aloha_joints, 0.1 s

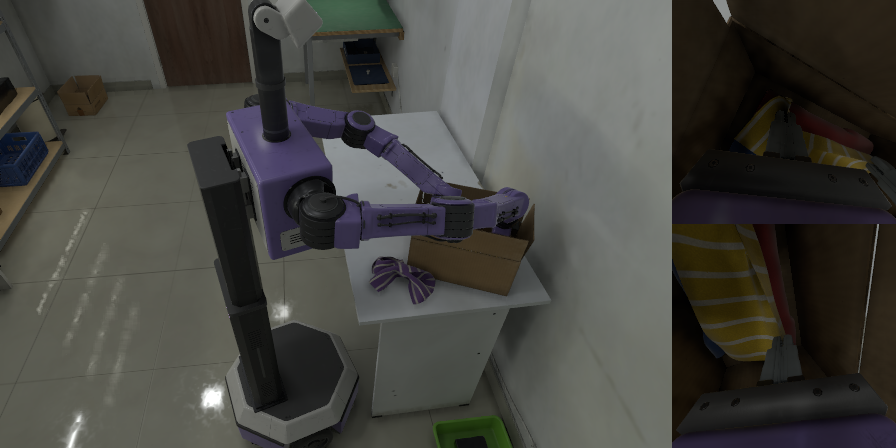R joints 88 20 59 49 101 61 -133, 671 -180 101, 15 18 -97, 64 73 23, 3. L joints 78 -11 74 54 40 98 108, 539 -65 101, 22 25 -94, 90 -41 10, 3. Torso joints 800. Base. Camera -167 -905 1102, 28 68 -68, 92 -38 -1
[1.362, -0.186, 1.298, 0.951, 0.704, 1.708, 1.880, 0.03, 1.528, 0.351, 1.028, 0.861, 1.756, 1.072, -2.329, 0.03, 0.800, 0.000, 0.000, 0.000]

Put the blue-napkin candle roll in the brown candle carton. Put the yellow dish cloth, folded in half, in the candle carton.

[1.349, -0.192, 1.281, 0.930, 0.689, 1.696, 1.883, 0.00, 1.497, 0.351, 1.052, 0.846, 1.767, 1.017, -2.328, 0.05, 0.800, 0.000, 0.000, 0.000]
